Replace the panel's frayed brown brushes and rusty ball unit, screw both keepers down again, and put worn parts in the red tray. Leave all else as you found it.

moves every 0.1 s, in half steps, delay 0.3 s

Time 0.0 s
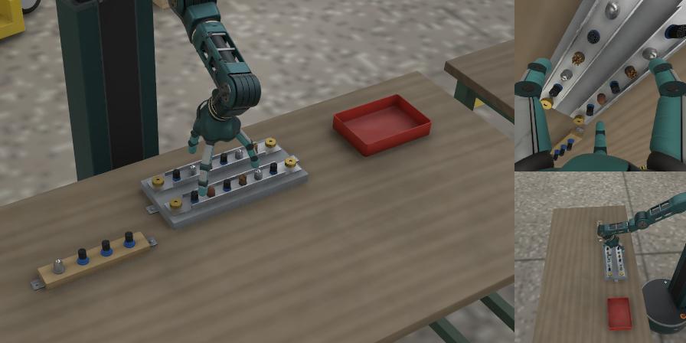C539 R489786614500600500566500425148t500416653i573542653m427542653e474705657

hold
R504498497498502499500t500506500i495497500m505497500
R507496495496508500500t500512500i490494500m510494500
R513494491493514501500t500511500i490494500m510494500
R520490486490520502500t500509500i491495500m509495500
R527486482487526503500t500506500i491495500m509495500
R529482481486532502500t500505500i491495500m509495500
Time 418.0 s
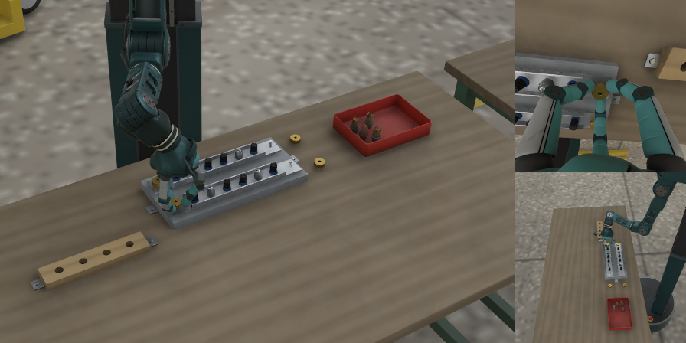C539 R468793593500600500401500488021t500482653i516509653m483510653e450739657

R500498503499614502500t500511495i485491492m516491492
R500500503499614502500i484491491m516491491
R502500501497602500500t500508496i488493494m512493494
R502498501498562499500t500502499i497498499m503498499
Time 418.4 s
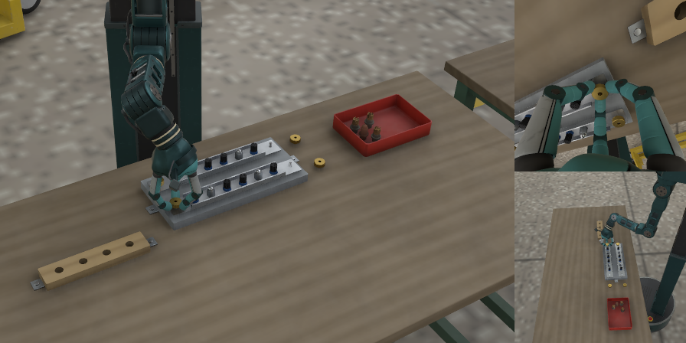C539 R468793593500600501414499552019t500482652i515509652m485509652e450740666

R502498501498512499500t500499500i501500500m499500500
R500500500500456500500t500499500i501501500m499501500
R500500500500416500500t500498500i501501500m498501500
R500500500500394500500t500498500i502501500m498501500
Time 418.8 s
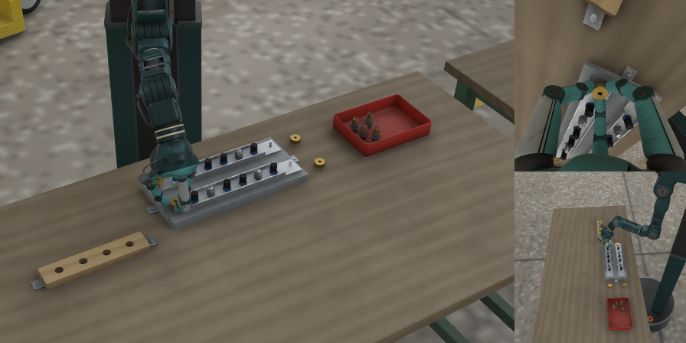C539 R468793593500600501456500590020t500481652i516509653m484509653e450741674

R501500498500388500500t500498500i502501500m497501500
R500500497498386499500t500499500
R500500497498390499500t500502500i499500500m503499500
R500498497500426500500t500505500m505497500
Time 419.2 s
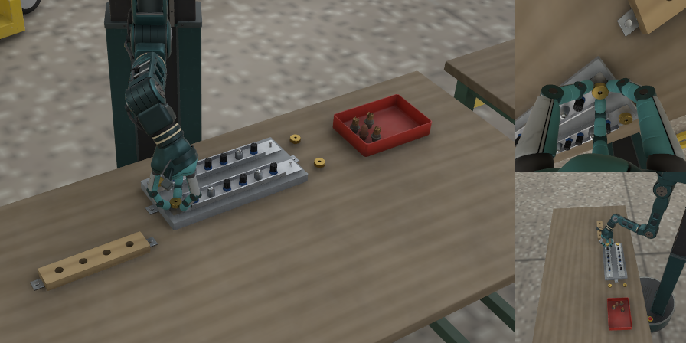C539 R468793593500600501413499549025t500479652i518510653m482510653e450740669

R500498500500468500500
R500500500t500504501m501500500
Rt500502499i496498498m505497497
Rt500506496i490494495m511493494
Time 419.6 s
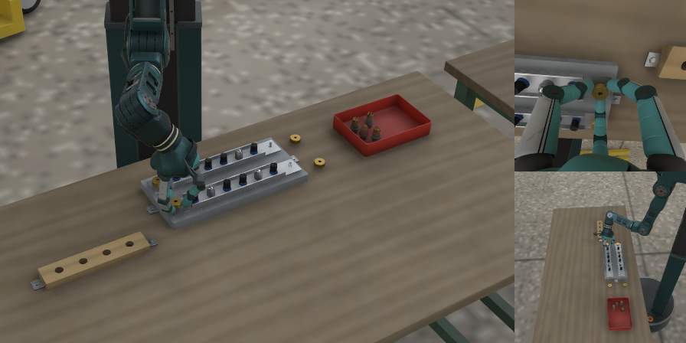C539 R468793593500600500401500487023t500481652i518510653m483510653e450739657

Rt500508495i488493494m514492493
hold
Rt500508496
R500498500500520500500t500510495i487493493m515491491
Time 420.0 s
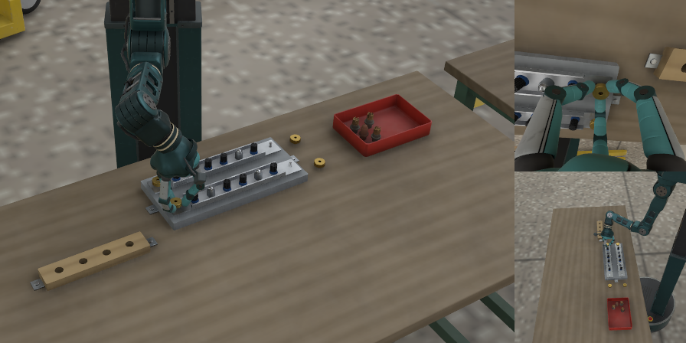C539 R468793593500600500401500486020t500482652i516509652m484509653e450739657

R498500499502564501500t500509496i489494494m514492492
R498500499500600500500t500507497i490494495m512493494
R500498500500614500500t500508497
R500498500499614502500t500509496i488493494m514492493
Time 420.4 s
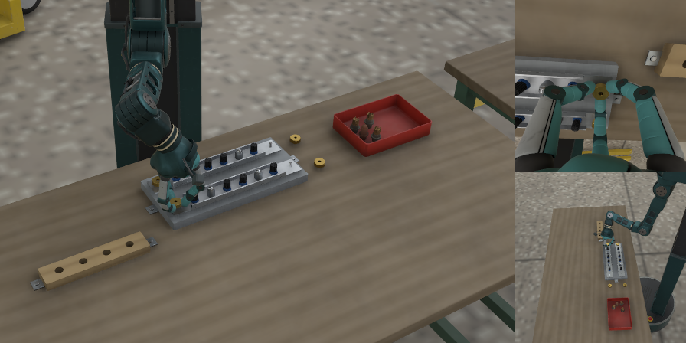C539 R468793593500600500400500497019t500483651i516509652m485509652e450739658

R498500499499612502500t500511495i486492493m516491491
R498498499497594500500t500507497i492495496m510494495
R500498500498554499500t500501499i499499499m502499499
R499500502498504499500t500499500i501500500m499500500
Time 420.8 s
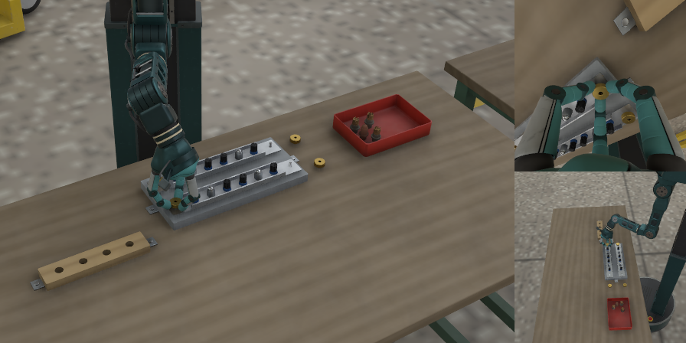C539 R468793593500600501422499563019t500483652i516509652m485509652e450741669

R499500502500448500500t500498500i501501500m499501500
R499500502502410501500t500498500i501501500m498501500
R500500500500392500500t500498500i502501500
R501500498501388498500t500498500i502501500m498501500
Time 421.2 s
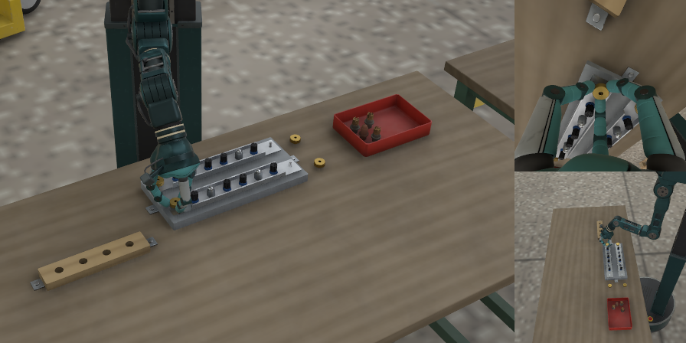C539 R468793593500600500449500586022t500481652i517510652m483510653e450741674

R500500497501384498500t500498500
R500498497498394499500t500502501i498499501m504498500
R500498500498436499500t500504501i497498501m505497500
R500500500t500505500i496498500
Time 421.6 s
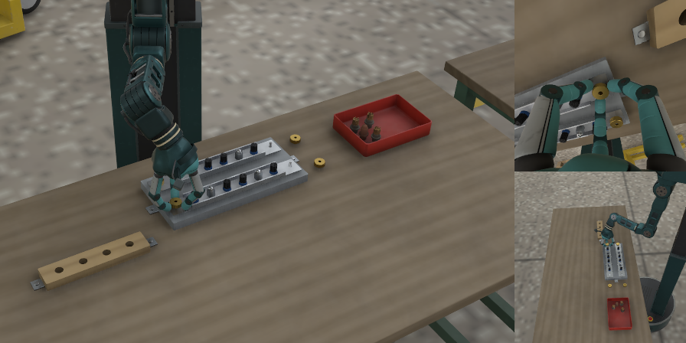C539 R468793593500600500403499526027t500478652i519511652m482511653e450740665

Rt500505500i495497500m501500500
R500500500502510501500t500504498i495497498m506496497
R500502500502550501500t500507496i491495495m511494494
R500502500502592501500t500509495i488493493m514492492
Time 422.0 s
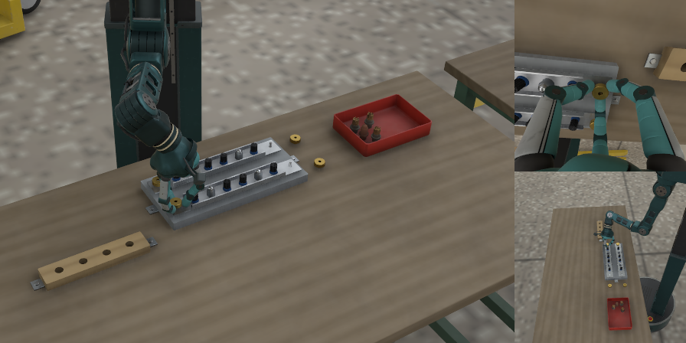C539 R468793593500600500401500487022t500481653i517510653m484509654e450739657

R499500502500612500500
R499500502498614499500t500509495i488493493m514492492
R499498502497612500500t500511495i486492492m516491491
R502498501499604502500t500509496i489494494m512493493
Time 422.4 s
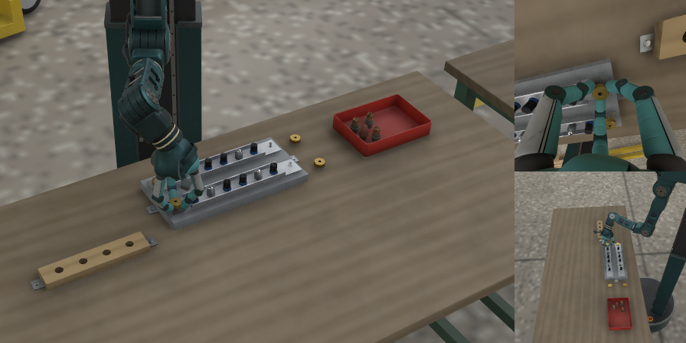C539 R468793593499600501402499521019t500482652i516509652m484509653e450740662

R502498501498568499500t500503499i496498498m504498498
R500498500498522499500t500499500i501500500m499500500
R500500500500464500500t500498500i501501500m499501500
R500500500500420503500t500498500i501501500m499501500
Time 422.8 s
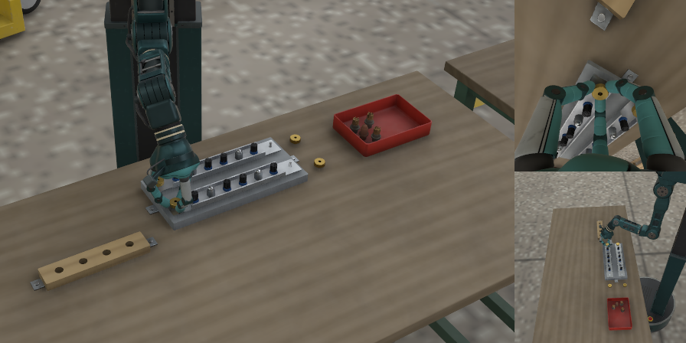C539 R468793593500600501452499588019t500482652i516509652m485509652e450741673

R500500500500394500500t500498500i502501500m498501500
R500500500500386500500t500497500i503502500m497502500
R498500499500384500500m497502500
R498500499501388498500t500502500i498499500m502499500
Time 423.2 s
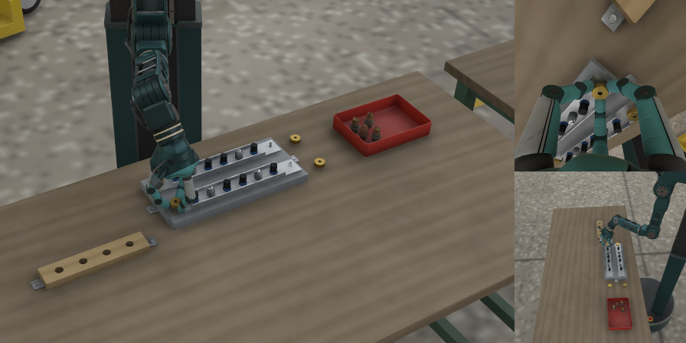C539 R468793593499600500427499568024t500479652i517510652m483510653e450741672

R501498498501422498500t500505500i496498500m505497500
R501498498501464498500m505497500
R500500500500492500500t500505500i496497500m502499500
R500500500500504500500t500502499i497499499m504498498
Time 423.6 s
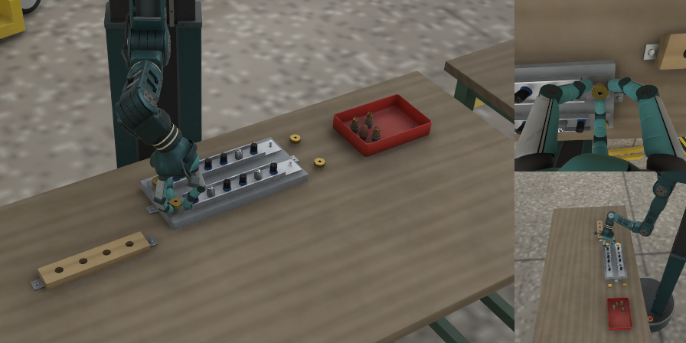C539 R468793593500600500400500495027t500479652i519511652m481511653e450739660

R500500500500540500500t500506497i492495496m510494495
R500502500502584501500t500509495i488493493m514492492
R500500500502610501500m513493493
R500500500499614502500t500509496i488493494m514492493
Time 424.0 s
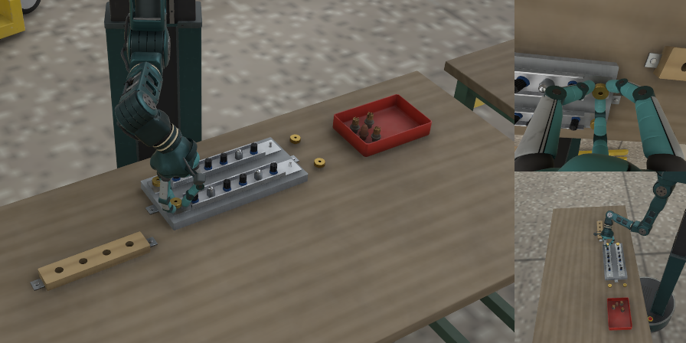C539 R468793593500600500400500490021t500482653i516509653m483510653e450739657

R499500502497612500500t500510495i486492492m515491492
R499498502497610500500i487493493m514492493
R500498500498578499500t500505498i494497497m506496497
Rt500501500i501500500m499500500
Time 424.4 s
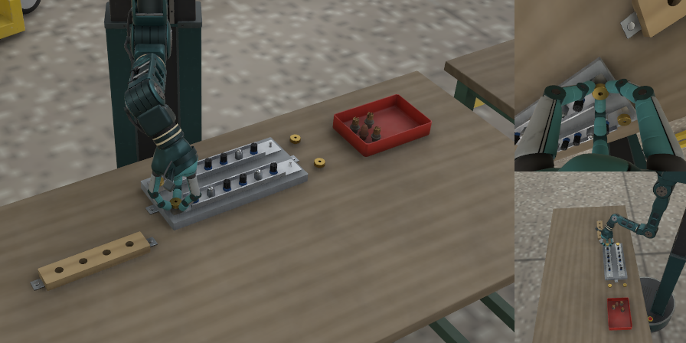C539 R468794593500600501422499562019t500483652i515509652m484509652e450740668

R500500500500478500500t500499500m499501500
R499500502502430501500t500498500i501501500m499501500
R499500502502400501500t500498500i502501500m498501500
R501500498500388500500t500497500i503502500m497502500
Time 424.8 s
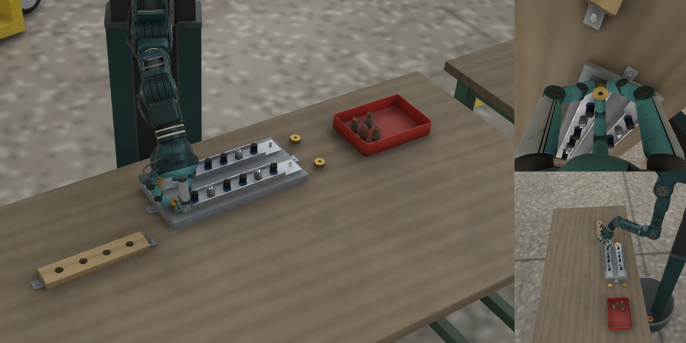C539 R468793593500600500455500589021t500482652i517510652m483510653e450741674

R501500498498384499500
R500500497500384497500
R498500499501410498500t500505500i496498500m505497500
R500498500501456498500t500505500m505497500
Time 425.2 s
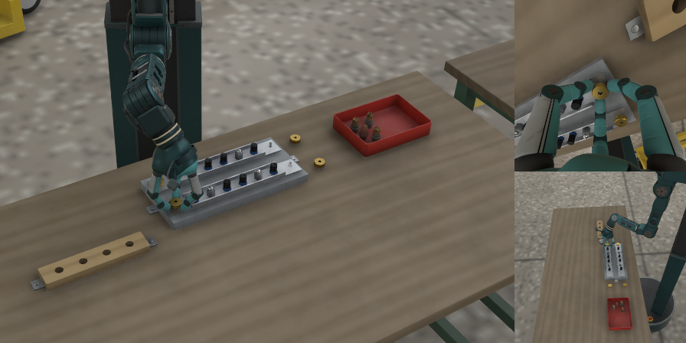C539 R468794593499600500407499538027t500478652i519511652m481511653e450740667

R500500500500488500500t500505500m505497500
Rt500500499i496498500m501499500
R500500500502524501500t500505498i495497498m507496497
R500500500502570501500t500510496i489493494m513493493
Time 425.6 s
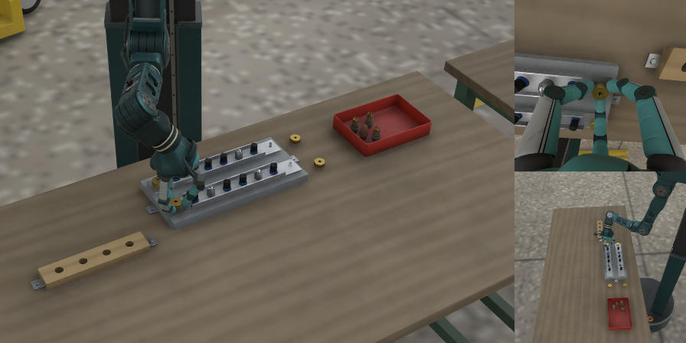C539 R468793593501600500401501487022t500481653i517510653m483510653e450739657

R499500502500604500500t500510496
R499500502499614502500i489493494m513492493
R500500503499614502500t500510495i487493493m515491492
R500500503500612500500t500512495i486492492m516490491
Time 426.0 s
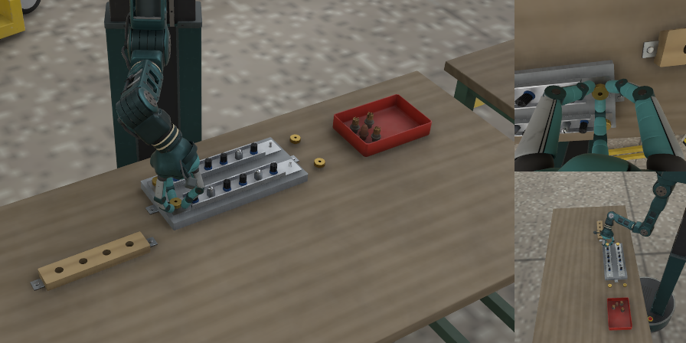C539 R468793593500600501402500519019t500482652i515509652m484509653e450739660

R502498501498592499500t500506497i492495496m509495495
R502498501497550500500t500501500i499500500m501500500
R502500501499498502500t500499500i501500500m499501500
R502500501500444500500t500498500i501501500m499501500
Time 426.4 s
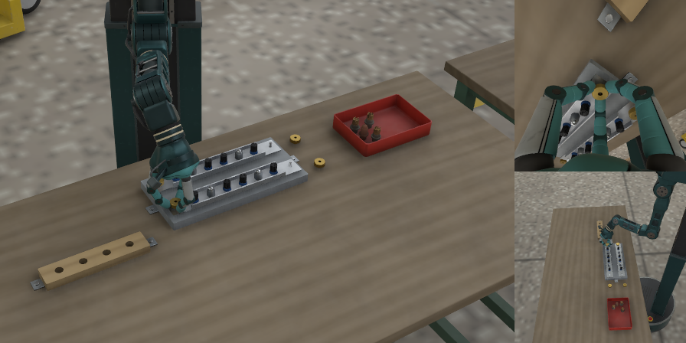C539 R468794593500600501445499584019t500483652i515509652m485509653e450741672

R499500502500408500500t500498500i501501500m498501500
R500500500500392500500t500498500i502501500m497501500
R500500497500386500500t500497500i503502500m497502500
R500500497500384500500
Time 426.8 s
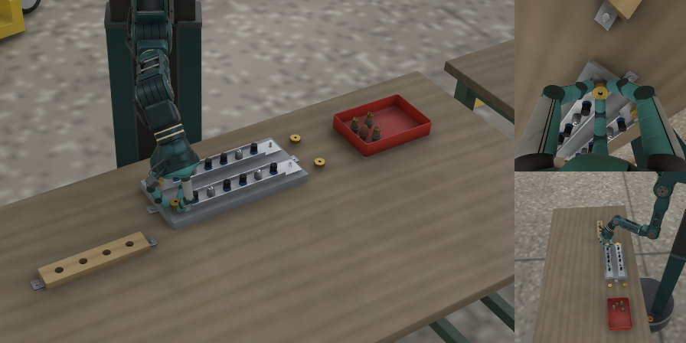C539 R468793593500600501442499581023t500480653i517510653m483510653e450741672

R500498497500398497500t500505500i499500500m505497500
R500498497501440498500t500505500i499500500m505497500
R498500499500478500500t500506500m505497500
Rt500502499i497498499m504498498
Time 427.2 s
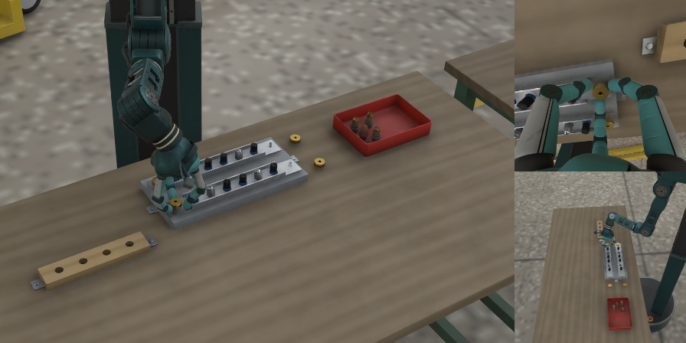C539 R468794593500600500400500505029t500477653i520512653m480511653e450740662

Rt500506497i491495496m510494495
Rt500511494i485492492m515491491
Rt500508496i490494495m512493494
Rt500508496
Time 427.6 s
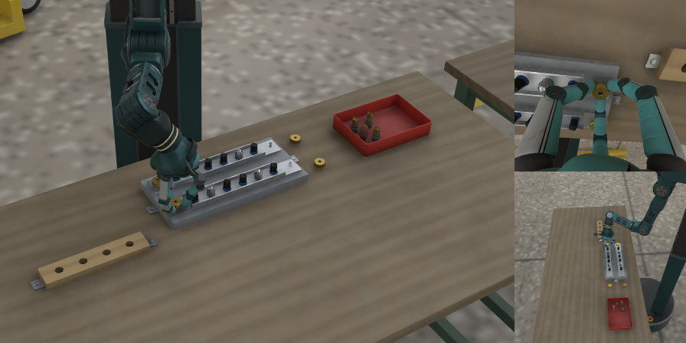C539 R468793593500600500401500487022t500482653i518510652m483510653e450739657

R501498498500502500500t500509496i490494495m513492493
R501498498500534500500t500511495i488493494m515491492
R498500499500578500500t500509496i489494495m513492493
R498500499500606500500t500509495
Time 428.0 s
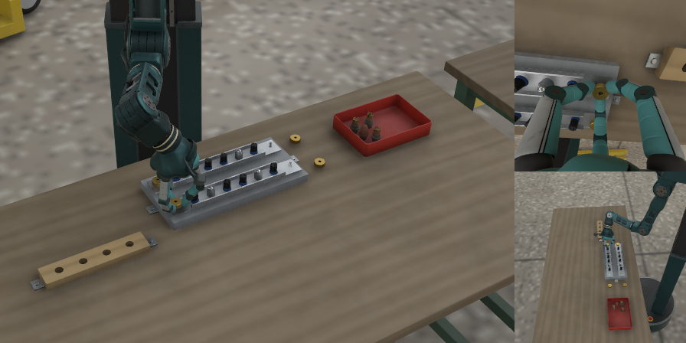C539 R468794593500600500401500487019t500483652i516509651m484509652e450739657

R500498500499614502500
R500500500499614502500t500511495i488493494m515491492
R498500499500612500500i487492493m515491491
R498498499498582499500t500505498i494496497m507495496
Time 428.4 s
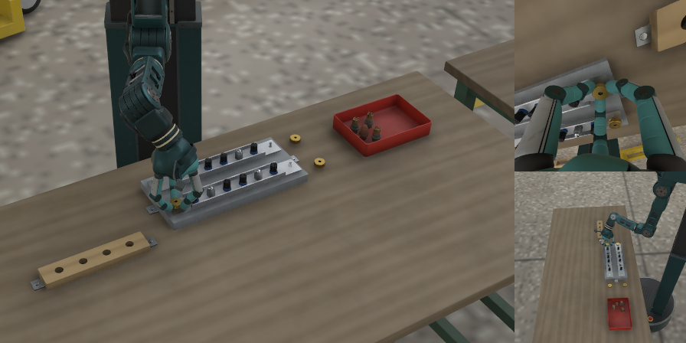C539 R468794593500600501409500542019t500483652i516509651m485509652e450740664

R500498500497540500500t500499500i501500500m500500501
R500500500499486502500m499500500
R499500502500434500500t500498500i501501500m499501500
R497500500500402500500t500498500i502501500m498501499
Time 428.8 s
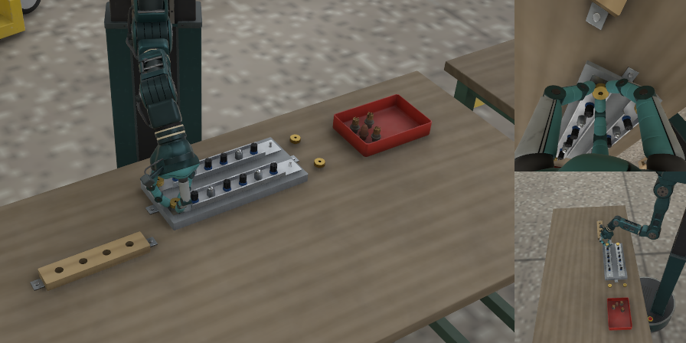C539 R468794593500600500455500590020t500483652i516509652m484509653e450741673

R500500500501390498500t500498500i503501500
R501500498501386498500t500498499i502501500m498501500
R501500498500384500500i500500499
R501500498500406500500t500504500i497498500m504498500
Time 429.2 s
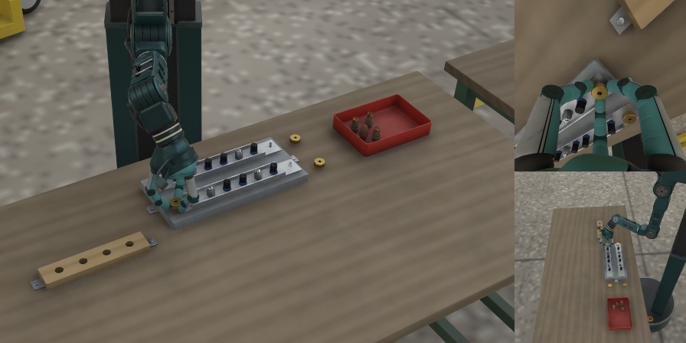C539 R468793593500600500425500566024t500479652i518510652m483510653e450741671

R500500500501450498500t500503501i497499501
Rt500503501m505497500
R500500500500498500500i497498501m500500499
R500500500500520500500i499500500m502499499
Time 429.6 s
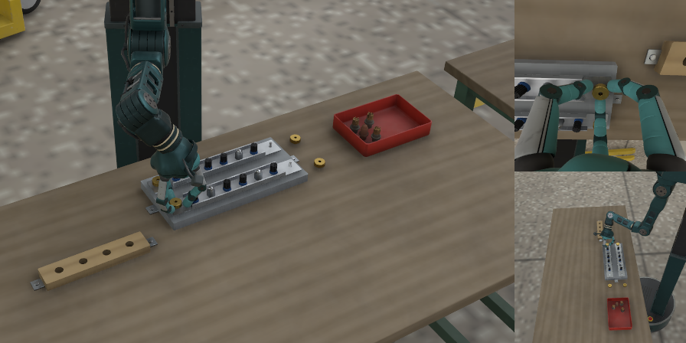C539 R468794593500600500400500490024t500480652i518510652m483510653e450739658

R500500500502564501500t500505498i494496497m508496496
R499500502502600501500t500509496i489494494m513492494
R500500500499614502500t500510495i487492493m515492493
R502500501497614500500t500511495i486492492m515491492
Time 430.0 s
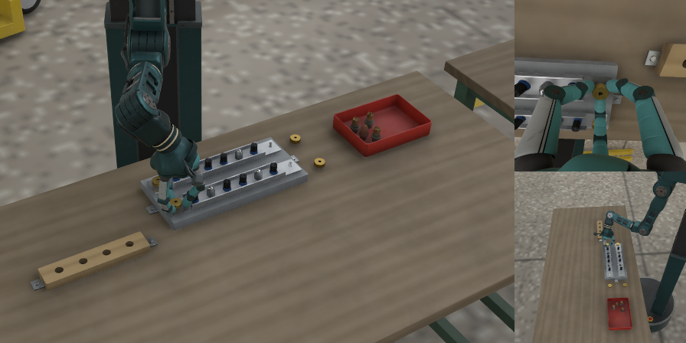C539 R468794593500600500400500499022t500481653i517510653m483510653e450739658

R502498501497610500500t500512494i485491491m517490490
R500498500498594499500t500508497i490494495m511494495
R501498498498554499500t500502499i498499499m502499499
R501498498499506502500t500499500i501500500m499500500
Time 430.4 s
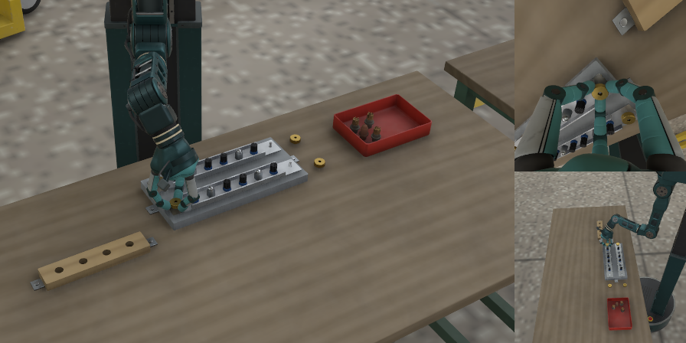C539 R468794593500600501430499571019t500482652i516509652m485509652e450741669

R500500500499452502500t500498500i501501500m499501500
R500500500500412500500t500498500i501501500m498501500
R500500500500392500500t500498500i502501500m498501500
R500500500500388500500t500497500i503501500m497502500
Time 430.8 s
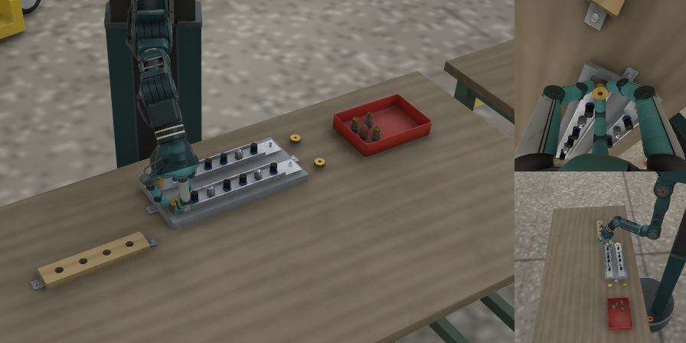C539 R468794593500600500451500587022t500481652i517510653m484509653e450741674

R500500497500386500500t500498500m497502500
R500500497501392498500t500503500i497498500m503498500
R500498497501430498500t500505500m505497500
R500498500500472500500t500505500i496498500
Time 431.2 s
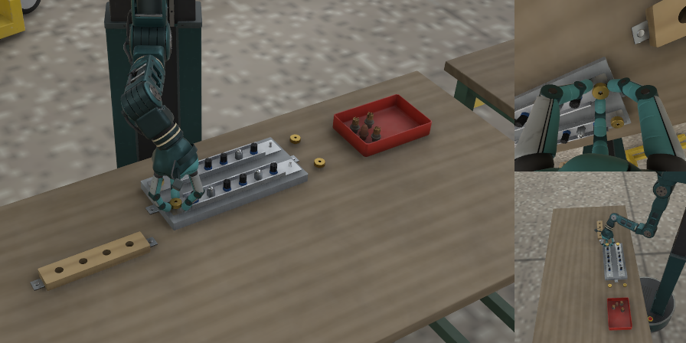C539 R468794593499600500404499528028t500477652i519511652m481511653e450740666

Rt500505500i496497500m501499499
R500500500500508500500t500503499i496498498m506496497
R498502499500548500500t500506497i491495495m511494494
R497502500500590500500t500508495i488493493m514492493
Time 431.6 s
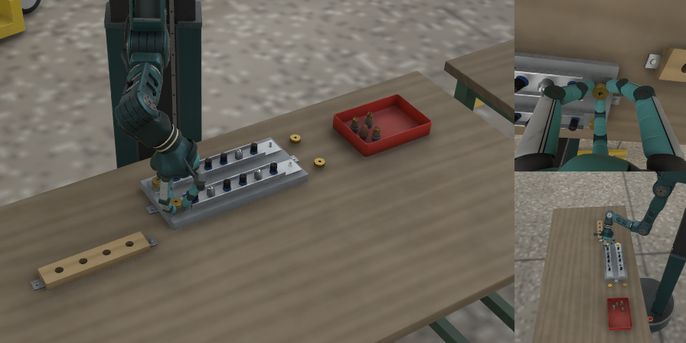C539 R468793593500600500401500486022t500481653i517510653m483510654e450739657

R499500502500612500500i489494494
R500500500500614500500t500509496i488493494m514492493
R500498500500612500500t500511495i486492492m515492492
R500498500499606502500t500509496i488493494m512493494
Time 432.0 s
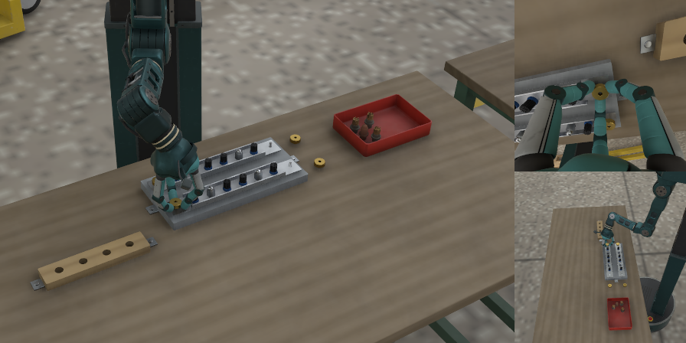C539 R468794593500600500402500519019t500482652i515509652m484509652e450740662

R500498500497572500500t500503499i495497498m505497498
R500498500497526500500t500499500i501500500m499500500
R499500502500470500500t500498500i501501500
R499500502502424501500t500498500i502501500m499501500
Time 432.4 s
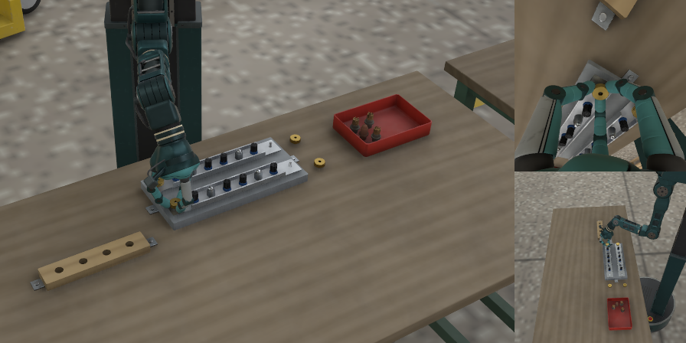C539 R468794593500600501451499587019t500482652i515509652m484509652e450741673

R500500500500396500500t500498500m498501500
R501500498498388499500t500498500i502501500m497502500
R500500497498384499500t500498499
R500500497500386500500t500501500i499499500m502499500
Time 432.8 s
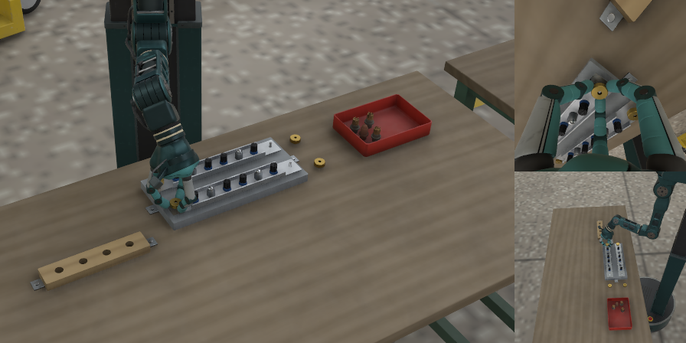C539 R468794593499600501428499569024t500479652i517510652m483510653e450741672

R501498498501418498500t500504500i496498500m505497500
R500500500501464498500t500503501
R499500502502492501500t500504501i498499500m502499500
Rt500503500m502499499
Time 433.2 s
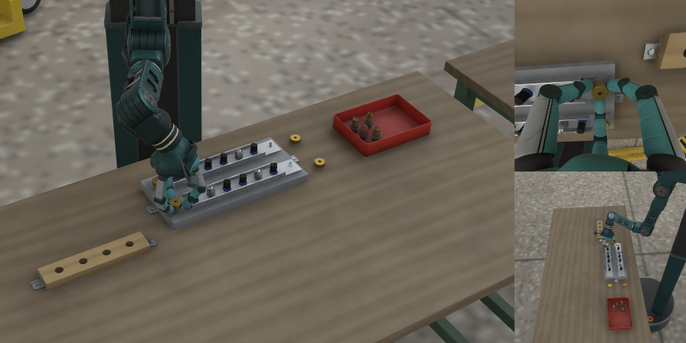C539 R468794593500600500400500496026t500478652i518510652m482511653e450739660

R500502500500532500500t500505497i492495496m508495496
R498502499500578500500t500508495i487492493m513492493
R499500502500608500500t500508496i486492493m514492493
R500500503500616500500t500510496i486492493m515492492
